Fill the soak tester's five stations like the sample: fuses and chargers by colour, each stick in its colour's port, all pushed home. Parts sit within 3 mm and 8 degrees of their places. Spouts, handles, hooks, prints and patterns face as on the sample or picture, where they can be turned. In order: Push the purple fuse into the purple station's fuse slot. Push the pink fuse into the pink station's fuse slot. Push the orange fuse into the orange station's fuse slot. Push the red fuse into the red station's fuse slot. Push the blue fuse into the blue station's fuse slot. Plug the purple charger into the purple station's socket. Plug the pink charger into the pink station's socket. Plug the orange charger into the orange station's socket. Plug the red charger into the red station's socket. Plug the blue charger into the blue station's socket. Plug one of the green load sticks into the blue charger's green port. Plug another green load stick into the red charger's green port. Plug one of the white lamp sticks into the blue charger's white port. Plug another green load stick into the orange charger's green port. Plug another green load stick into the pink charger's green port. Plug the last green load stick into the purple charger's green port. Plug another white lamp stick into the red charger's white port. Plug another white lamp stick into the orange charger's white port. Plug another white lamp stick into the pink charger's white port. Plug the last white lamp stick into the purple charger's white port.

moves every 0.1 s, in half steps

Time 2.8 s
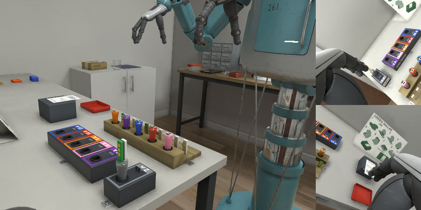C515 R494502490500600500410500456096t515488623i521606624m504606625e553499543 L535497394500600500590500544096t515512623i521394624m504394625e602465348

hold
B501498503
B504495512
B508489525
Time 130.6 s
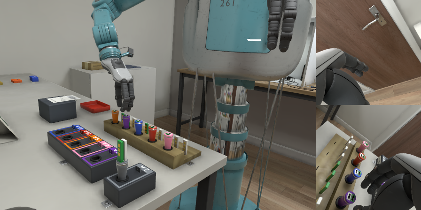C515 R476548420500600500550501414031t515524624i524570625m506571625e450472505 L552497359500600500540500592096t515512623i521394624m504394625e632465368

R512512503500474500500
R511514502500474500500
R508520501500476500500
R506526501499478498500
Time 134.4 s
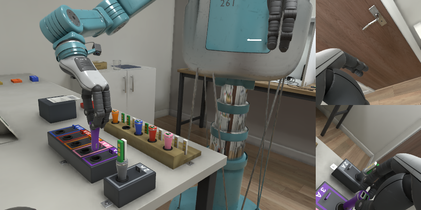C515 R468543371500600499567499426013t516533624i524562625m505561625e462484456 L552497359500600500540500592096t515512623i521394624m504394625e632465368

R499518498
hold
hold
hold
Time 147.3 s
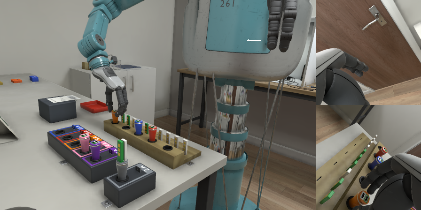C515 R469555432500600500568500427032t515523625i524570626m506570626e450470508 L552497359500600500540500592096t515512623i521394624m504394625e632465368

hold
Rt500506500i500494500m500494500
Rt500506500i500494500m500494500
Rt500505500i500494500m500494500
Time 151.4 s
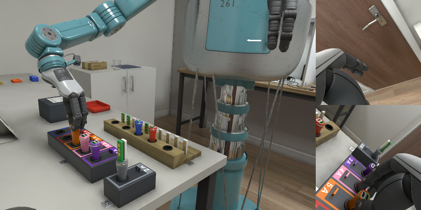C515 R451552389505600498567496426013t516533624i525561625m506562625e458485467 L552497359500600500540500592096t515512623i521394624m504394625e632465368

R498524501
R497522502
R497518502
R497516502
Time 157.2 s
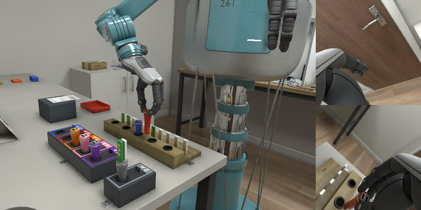C515 R494542399500600500569500427014t515530624i524559626m506560625e457487483 L552497359500600500540500592096t515512623i521394624m504394625e632465368

R397482498
R393492496499502498500
R393496496t503525491
R394498498t503527490i497485494m499488495
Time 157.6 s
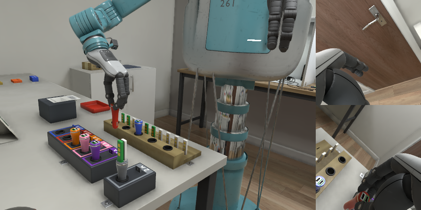C515 R472540398501600499568499427014t515530624i524559626m506560625e452481484 L552497359500600500540500592096t515512623i521394624m504394625e632465368

R397500498499502498500t503530488i496484493m499486494
R404504498t504533485i496482492m499485492
R415504495
R429508497500500500500t505533486
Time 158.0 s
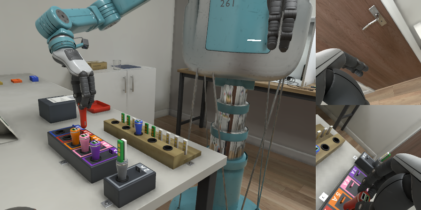C515 R452540398502600499567498426013t514531624i525558626m505560625e452480481 L552497359500600500540500592096t515512623i521394624m504394625e632465368

R446508497t505532486
R463510500
R480512500t504526490i496487494m500487494
R490516500t503522492i496488495m501489495
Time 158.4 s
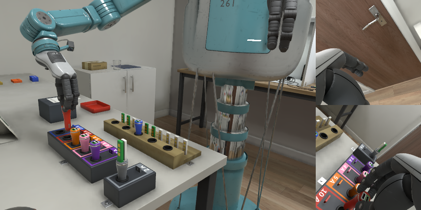C515 R443542397503600498567497426012t514531624i526557625m505560625e452480476 L552497359500600500540500592096t515512623i521394624m504394625e632465368

R496518501
R500516500
R500508500
hold
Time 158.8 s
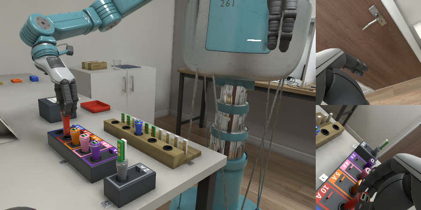C515 R442545397502600499567497426013t514531624i525558625m507561625e453481475 L552497359500600500540500592096t515512623i521394624m504394625e632465368

hold
R500500500
R500500500500502500500
R502502499500508500500
R503504498501512502500t504523492
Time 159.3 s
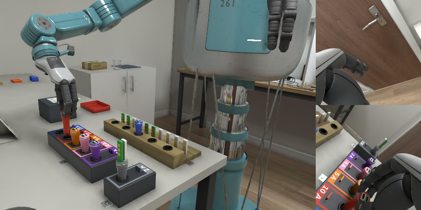C515 R443545397502600499565498424013t514531624i525558625m507561625e453481475 L552497359500600500540500592096t515512623i521394624m504394625e632465368

R503512498
R502518499
R500524500e503502493
R498524501e503502493
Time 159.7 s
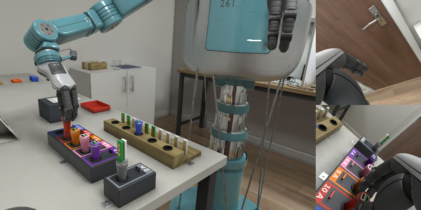C515 R443549397502600499563498422013t514531624i525558625m507560625e454482475 L552497359500600500540500592096t515512623i521394624m504394625e632465368

R497524502e505506494
R500526503t505525491i496487495m499487494e510510493
R501524502t505523491m499488494
R500524503t505527490i496486495m499486494
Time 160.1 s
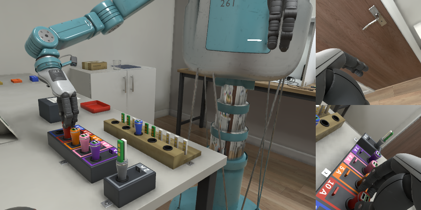C515 R443554397502600499563498422013t515531624i525558625m506560625e455483474 L552497359500600500540500592096t515512623i521394624m504394625e632465368

R498520501t505530488i496484494m499485493
R497518502t505533486i496482492m499484492
R497520502
R497524502t505532486
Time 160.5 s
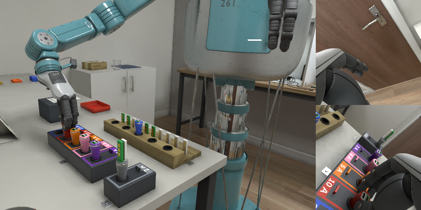C515 R442555397502600498563497422012t516531624i526558625m507560624e456484472 L552497359500600500540500592096t515512623i521394624m504394625e632465368

R498524504t503532486i495483493
hold
hold
R500514503t501517495i497491497m499492497
R503506500t501500500i500499500m500499500
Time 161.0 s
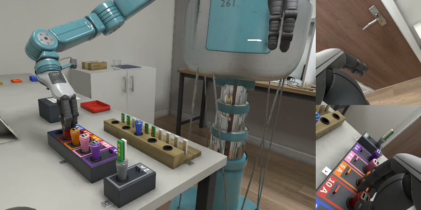C515 R443555397501600498563498422013t516531624i525558626m506560625e456484472 L552497359500600500540500592096t515512623i521394624m504394625e632465368

R503502500t500499500i500501500m500501500
R503500500t500499500i500501500
Rt500499500i500502500m500502500
R500496500t500498500i500503500m500502500
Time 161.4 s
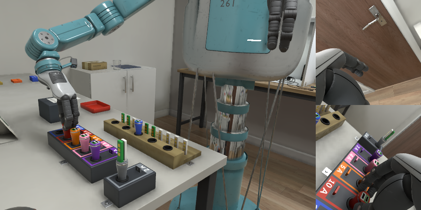C515 R443554397501600499563498422018t516528624i526560626m506562625e456484473 L552497359500600500540500592096t515512623i521394624m504394625e632465368

R500484500t500493500i501511499m500509500
R504470499t500493500i499510499m500509500
R527462507t500497500i498507500m500505500
R553464516500498500500
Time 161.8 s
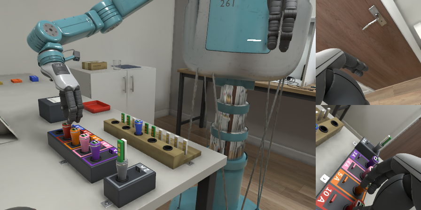C515 R447548398501600499563499423033t515522624i525571625m506570625e454482477 L551497359500600500540500592096t515512623i521394624m504394625e632465368

R583476526i499500500
R603490529500496500500t500501500
R614498531
R614500531500496500500e497494537
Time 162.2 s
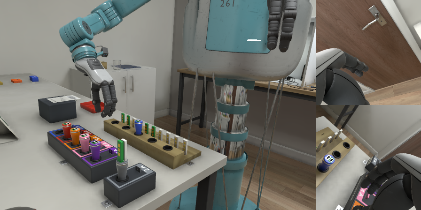C515 R465546403500600499565499424032t516523624i524570625m506570625e452481489 L552497359500600500540500592096t515512623i521394624m504394625e632465368

R606502530502496499500
R595506525502496499500
R574512520500496500500
R552520514500496500500
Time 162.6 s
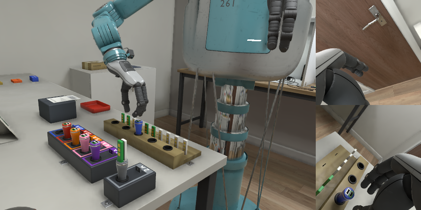C515 R486548409500600500567500426032t516523624i524570625m506570625e453482493 L552497359500600500540500592096t515512623i521394624m504394625e632465368

R530528508500496500500
R515532504500496500500
R506530501
R501524502
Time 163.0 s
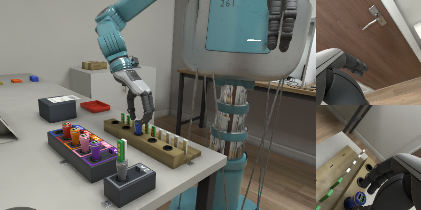C515 R489554410500600500568500427032t516523624i524570625m506570625e455485492 L552497359500600500540500592096t515512623i521394624m504394625e632465368

R500514500
R500506500
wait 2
Rt499504500i500496500m500496500
hold
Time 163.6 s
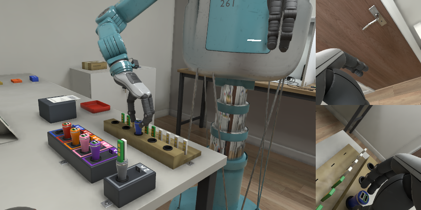C515 R489555410500600500569500427030t515524624i524569625m506569625e456486492 L552497359500600500540500592096t515512623i521394624m504394625e632465368

Rt500504500i500496500m500496500
Rt500504500i500496500m500496500
Rt500504500i500496500m500496500
Rt500504500i500496500m500496500
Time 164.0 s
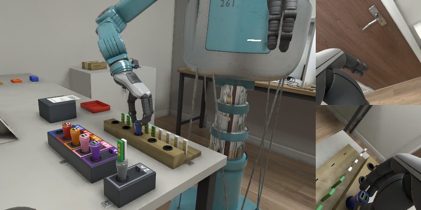C515 R489555410500600500569500427019t515529624i524564625m506564625e456486492 L552497359500600500540500592096t515512623i521394624m504394625e632465368

Rt500504500i500496500m500496500
Rt500499500i500501500m500498500
Rt501512496i499495498m500496498
Rt503525491i498489496m499490495
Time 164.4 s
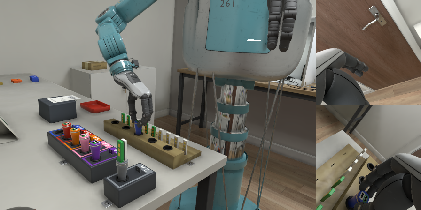C515 R489555410500600500569500427017t515530624i524563625m506561625e456486492 L552497359500600500540500592096t515512623i521394624m504394625e632465368

Rt503526490i498488496m499489495
Rt502522492m499490496
R500492500
R500478500t502522492i497487496
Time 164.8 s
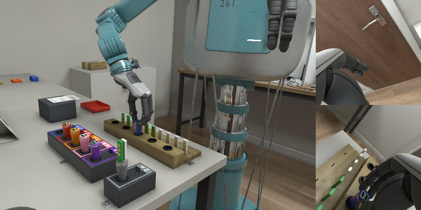C515 R489555410500600500568500427014t515533624i524562625m505561625e456486492 L552497359500600500540500592096t515512623i521394624m504394625e632465368

R497458500t502523491m500489495
R493436500t502524491
R466436497i498486495
R426454494t502525490
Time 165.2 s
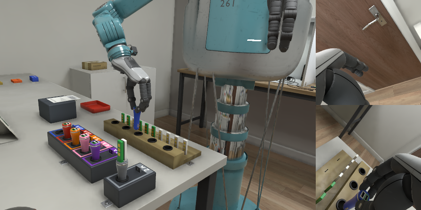C515 R486543410500600500569500427014t515533624i524562625m505561625e452480494 L552497359500600500540500592096t515512623i521394624m504394625e632465368

R395474492500502497500t503527489i498485494m500488494
R385486492m500487494
R384494493499502498500t503529487i497484494m500486493
R384496493t503531486i497484494
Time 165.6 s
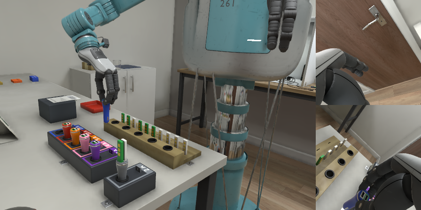C515 R463540408501600499568499426013t515533624i524562625m506561625e449476493 L552497359500600500540500592096t515512623i521394624m504394625e632465368

R388500492500504500500
R398504492500504500500i497483494
R414506493
R430508496500502500500
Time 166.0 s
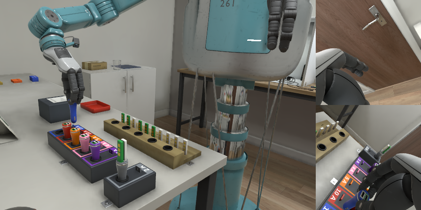C515 R442540407502600499566498425013t515533624i525562625m506561625e450477486 L552497359500600500540500592096t515512623i521394624m504394625e632465368

R450510496
R469512498
R484516499
R494520499
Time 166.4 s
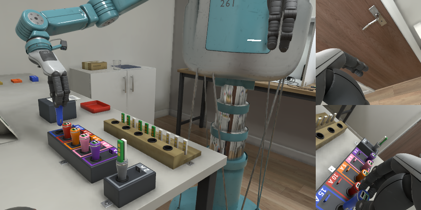C515 R434543406503600499566497425013t515533624i525562625m506561625e450478481 L552497359500600500540500592096t515512623i521394624m504394625e632465368

R498518501
hold
hold
hold
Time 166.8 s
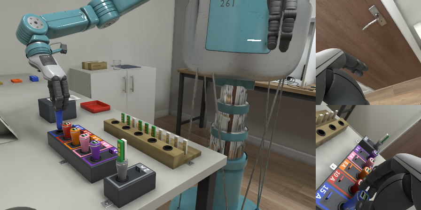C515 R434545406502600499566498425013t515533624i525562625m506561625e451479480 L552497359500600500540500592096t515512623i521394624m504394625e632465368

R499502498499496498500
R497506500496492495500
R499512498
R500516500499496498500
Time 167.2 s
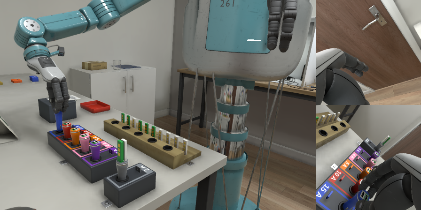C515 R434547406504600497568495427013t515533624i525562625m506561625e452479477 L551497359500600500540500592096t515512623i521394624m504394625e632465368

R500522500
R498526501
R500526503
R500526503
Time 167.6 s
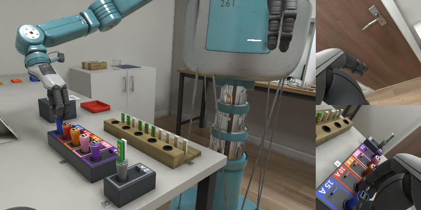C515 R434551406505600497569495428013t515533624i525562625m506561625e453481474 L552497359500600500540500592096t515512623i521394624m504394625e632465368

R498524501t505530487i496483493
R498522501
R498518501
R497516502
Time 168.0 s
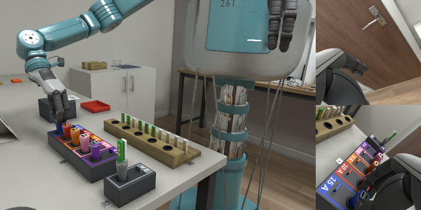C515 R434554406505600497569495428013t515533624i524562625m506561624e455482472 L552497359500600500540500592096t515512623i521394624m504394625e632465368

R498518504
R498524504
hold
Rt503531486i497484494
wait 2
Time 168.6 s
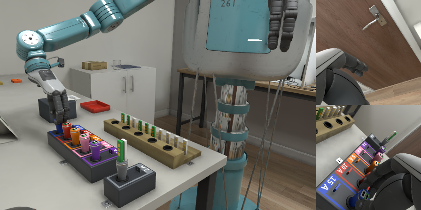C515 R433555406505600496569494428013t516534623i524563625m506561624e455482471 L552497359500600500540500592096t515512623i521394624m504394625e632465368

R501514502t501516494i499491497m500492497
R503506500t500499500i500499500m500499500
R503502500t500499500i500501500m500501500
R503500500t500499500i499502500m500502500
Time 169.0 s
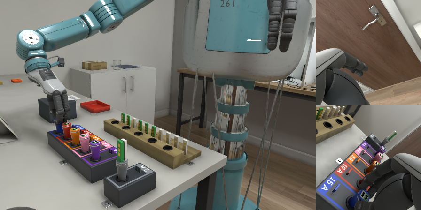C515 R434554406505600497569495428016t516531624i524563625m506562625e455482472 L552497359500600500540500592096t515512623i521394624m504394625e632465368

Rt500499500i500502500m500502500
R500498500t500498500i500503500m500503500
R500488500t500491500i500508500m500510500
R501478502t500490500i500507500
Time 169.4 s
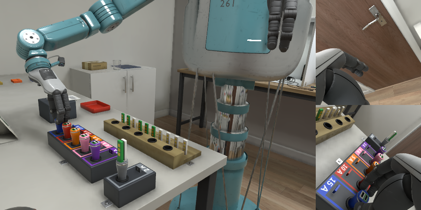C515 R434553406505600498569495428024t515528624i524568625m506566625e454482473 L552497359500600500540500592096t515512623i521394624m504394625e632465368

R511470512501502502500t500494500i500504500
R526468526502502503500m500501501e481482569
R541476539502500503500t500500501e480478581
R550486545502500503500
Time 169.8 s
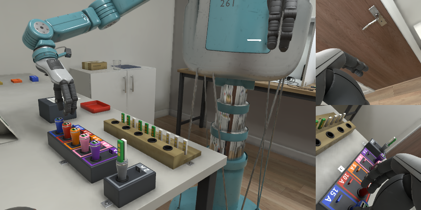C515 R438547411502600499568498427035t515521624i524572625m506572625e451479485 L551497359500600500540500592096t515512623i521394624m504394625e632465368

R545494539502500503500
R532496526
R518500514500500500500
hold
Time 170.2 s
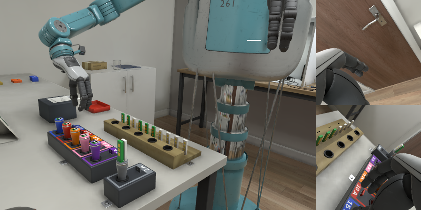C515 R446547417500600500568500427035t515521625i524572625m506572625e449476495 L552497359500600500540500592096t515512623i521394624m504394625e632465367

hold
hold
Rt500499500i500502501
Rt500492501i498510502m500491495
Rt500480501i496522501m499476477
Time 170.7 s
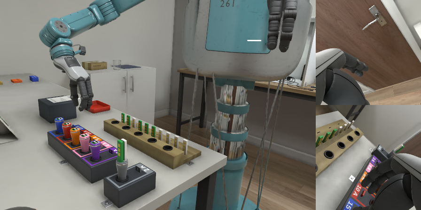C515 R446547417500600500568500427038t515519625i524576627m506569624e449476495 L552497359500600500540500592096t515512623i521394624m504394625e632465368

Rt500473499i494525499m499475462
Rt500475497i494521497m500485462
Ri495513497m501495476
Rm501497490
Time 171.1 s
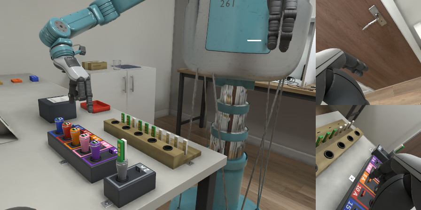C515 R446547417500600500568500427068t515491624i517604625m506544581e449476495 L552497359500600500540500592096t515512623i521394624m504394625e632465368

Rm501499494
Rm500500495
Rm500501497
Rt500506502i500497501
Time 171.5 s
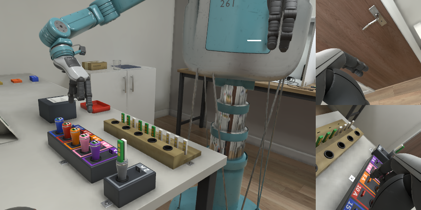C515 R446547417500600500568500427070t515488623i516604624m506544574e449476495 L552497359500600500540500592096t515512623i521394624m504394625e632465368

R504494502t500513501i500492501
R509488509t500516501i499487501
R513486515t500512500
R517490517t500511500i500495499
